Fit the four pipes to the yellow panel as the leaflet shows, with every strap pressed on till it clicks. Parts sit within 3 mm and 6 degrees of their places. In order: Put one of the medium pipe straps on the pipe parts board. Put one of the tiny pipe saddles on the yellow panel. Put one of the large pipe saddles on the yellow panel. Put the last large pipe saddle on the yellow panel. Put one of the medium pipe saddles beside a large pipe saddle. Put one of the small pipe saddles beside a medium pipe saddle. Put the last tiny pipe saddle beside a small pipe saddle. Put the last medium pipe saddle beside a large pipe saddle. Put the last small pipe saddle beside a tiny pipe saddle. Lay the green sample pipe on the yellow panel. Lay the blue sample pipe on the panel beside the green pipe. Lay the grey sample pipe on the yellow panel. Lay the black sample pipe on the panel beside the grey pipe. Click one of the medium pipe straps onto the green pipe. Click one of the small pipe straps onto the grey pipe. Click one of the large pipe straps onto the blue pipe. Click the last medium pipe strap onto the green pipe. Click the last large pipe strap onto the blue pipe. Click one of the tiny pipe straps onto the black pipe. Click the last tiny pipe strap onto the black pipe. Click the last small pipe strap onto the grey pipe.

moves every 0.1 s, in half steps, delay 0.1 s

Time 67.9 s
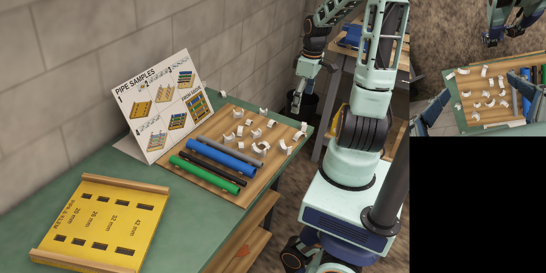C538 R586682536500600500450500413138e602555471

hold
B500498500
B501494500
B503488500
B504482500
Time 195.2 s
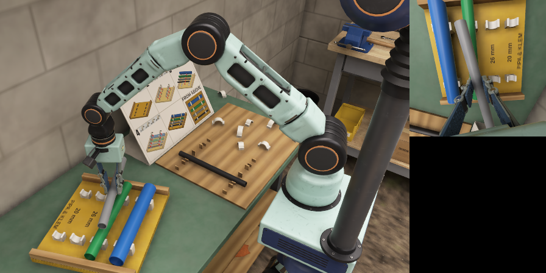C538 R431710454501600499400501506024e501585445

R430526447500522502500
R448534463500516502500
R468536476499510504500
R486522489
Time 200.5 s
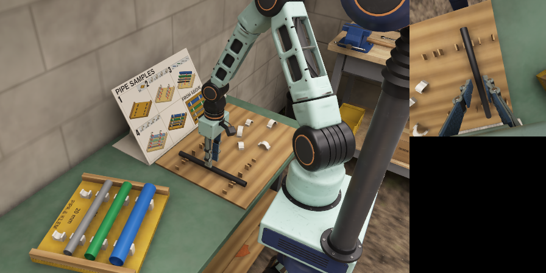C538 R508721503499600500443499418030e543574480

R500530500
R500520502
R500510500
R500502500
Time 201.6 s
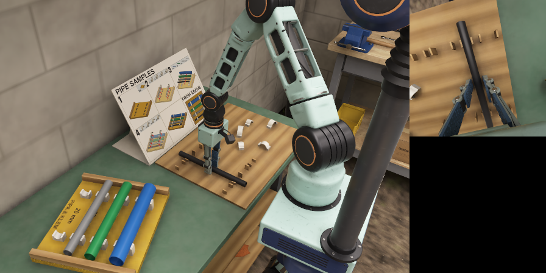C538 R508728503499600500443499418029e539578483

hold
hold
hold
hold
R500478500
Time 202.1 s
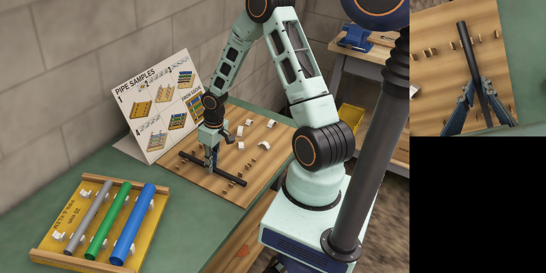C538 R508728503499600500443499418019e539578483

R496454499500502500500
R481436491500506500500
R463434479500512500500
R439446467500520498500
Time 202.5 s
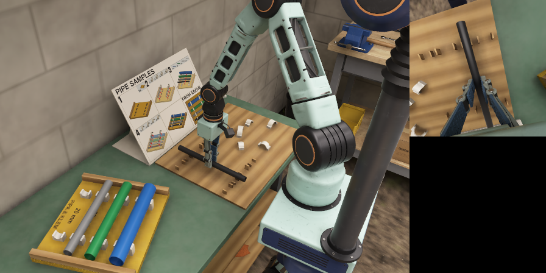C538 R507720502499600500442499419019e543573479

R418464457500526498500
R407476453500528500500
R409484452498528502500
R409490454500530502500
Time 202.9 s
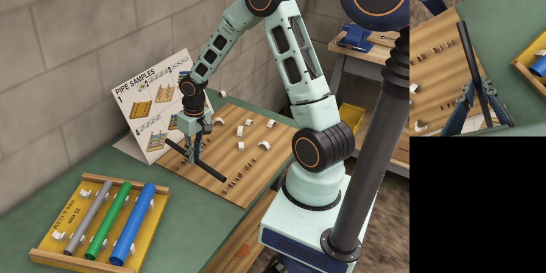C538 R491711494500600501428501431019e535569469

R405494453500530500500e449514477
R407496451500528500500
R409498452500528502500
R407498451500530502500
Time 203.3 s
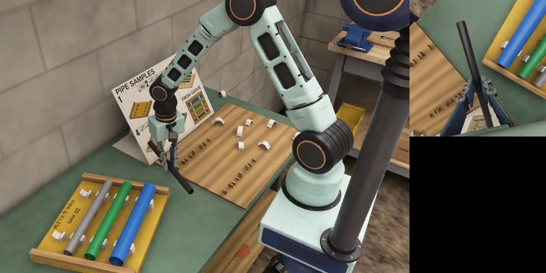C538 R471709483501600500415501448019e524572463

R407500451500530502500
R407500453502528502500
R407500451502528502500
R407500451500530502500
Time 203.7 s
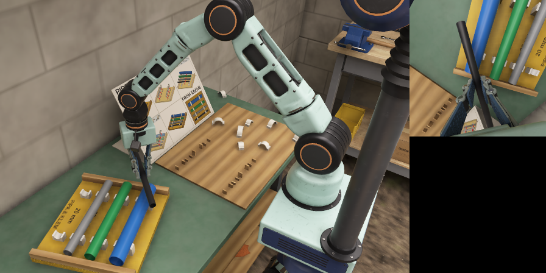C538 R451709472500600500405500469019e512578456

R407502451500530502500
R407504451500528502500
R407506451500528502500
R409510452502528500500
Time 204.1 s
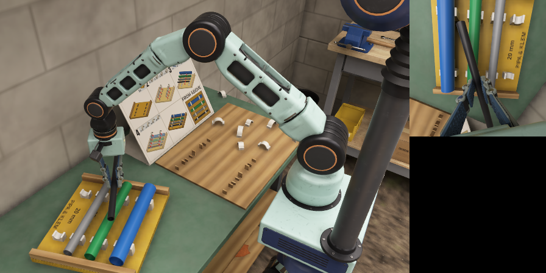C538 R430709461500600499400500491019e500587449

R409514452502528502500
R414520455500528502500
R425526463500524502500
R448534473500516502500
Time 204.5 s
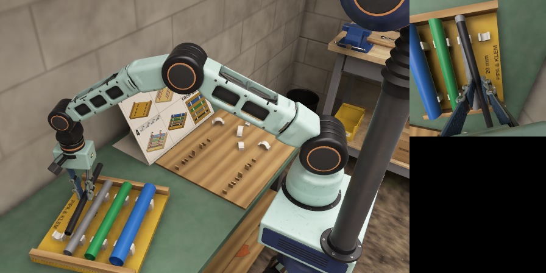C538 R411712450501600499401501513019e489603441

R469536482500510502500
R485522493
hold
hold
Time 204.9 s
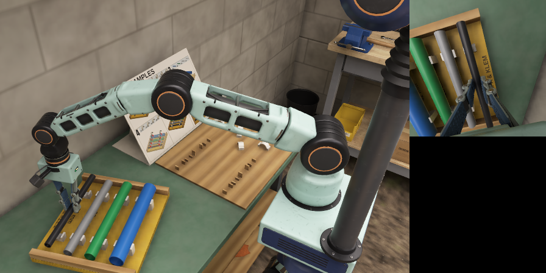C538 R403719446501600499402501521019e484616438

hold
R500510502
R500518502
R500518500
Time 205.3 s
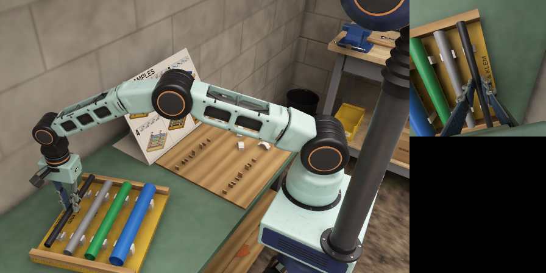C538 R403719446500600499402501521019e484616438

R498512500
R498510500
R500510500
R500508500
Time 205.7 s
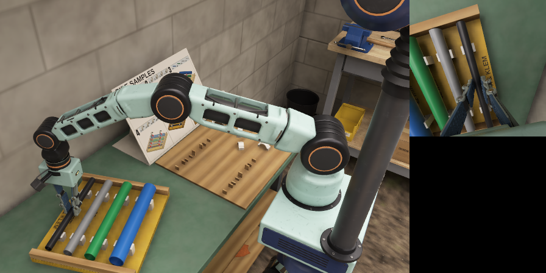C538 R403723446500600499402501521019e483618438

hold
hold
R500502500500500500514
R502502500500500500508
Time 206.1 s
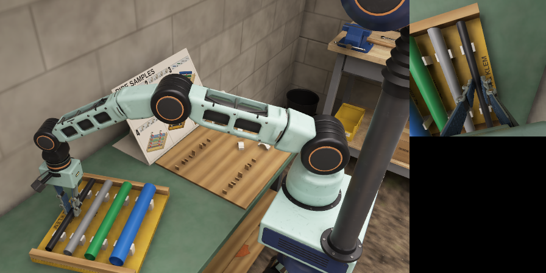C538 R403723446500600499402500521019e483618438

hold
R500500500
R500488500
R504466503
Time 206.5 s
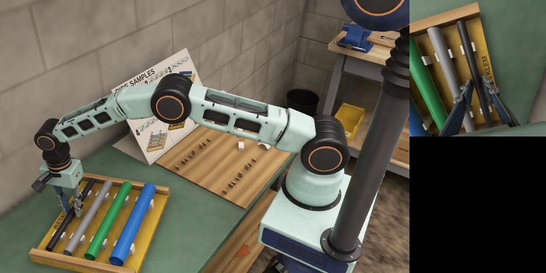C538 R403724446500600499402500521027e483618438

R522452516
R548458539500498500500e531426530
R571470559
R583478569500498500500
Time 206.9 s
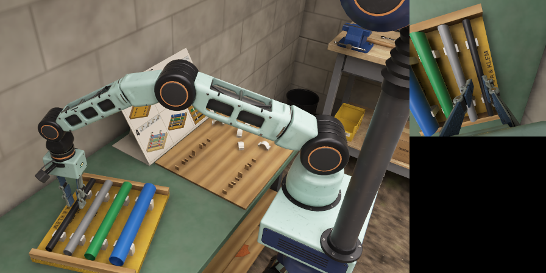C538 R408716450500600499402500520027e487608440

R585486571500496500538
R583492571498496498500
R583496573498496498500
R583498573500496498500
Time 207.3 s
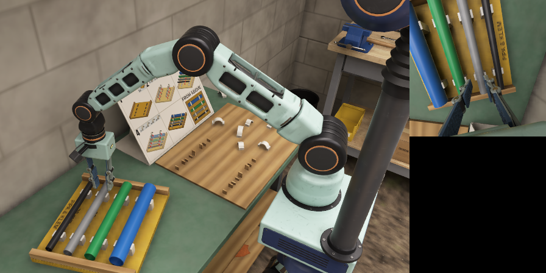C538 R426712466499600499402499518038e497592449

R584498575
R580498575500496498500
R582500579
R580500579500496498500
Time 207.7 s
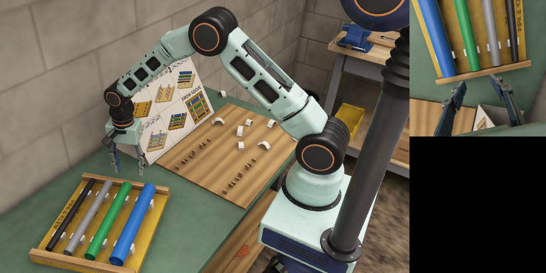C538 R443712482499600499401499515065e506585458

R580500579e545486546
R577500580500496500500
R575500582
R575500582500496498500
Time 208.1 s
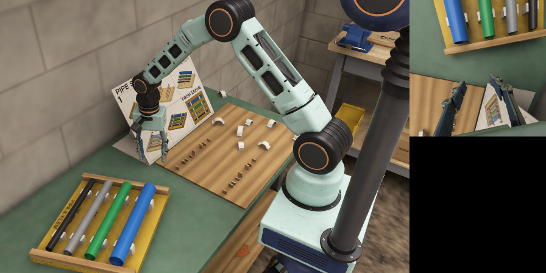C538 R460712500499600499401499512065e516581468

R575500582500496498500
R575500584
R575500586500498500500
R573502586500496500500
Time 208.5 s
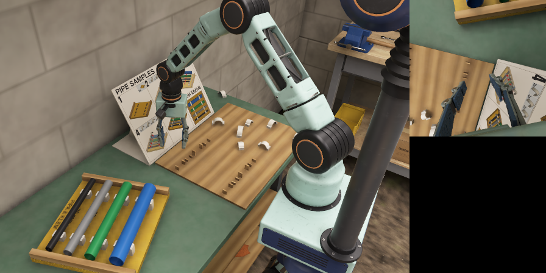C538 R476712518499600499400499510065e525581477

R568500587500496500500
R568500587500496498500
R568502589
R566504588502496500500e541526544
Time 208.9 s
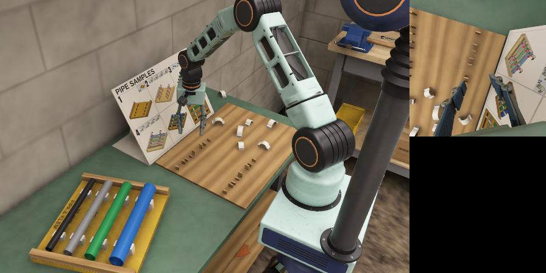C538 R491712537499600499400499507065e533584486

R566504588502496500500e543532546
R564506590
R560510587500496500500
R557514583
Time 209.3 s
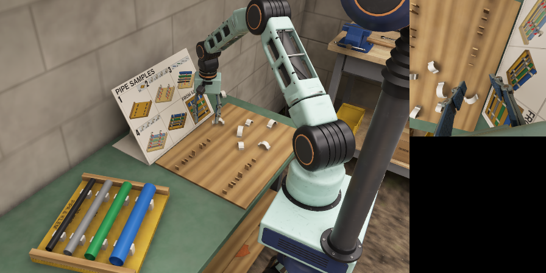C538 R505713557499600499400499505065e542592496

R549518571502498500500
R532524550502498500500
R517522529
hold
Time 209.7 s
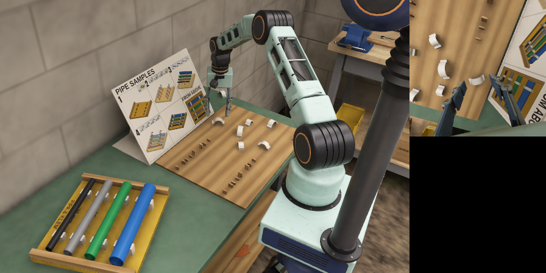C538 R515717572499600499400499502065e547602504

hold
hold
R500500500
R500502500
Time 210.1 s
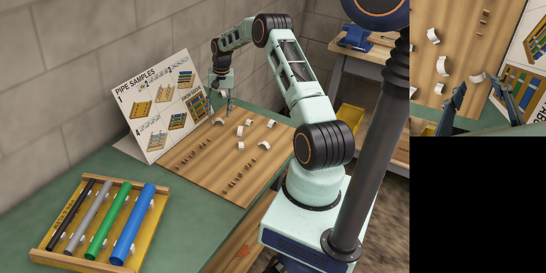C538 R516718574499600499400499502065e547604504

R500514500
R500528500
R500536500
R500538500
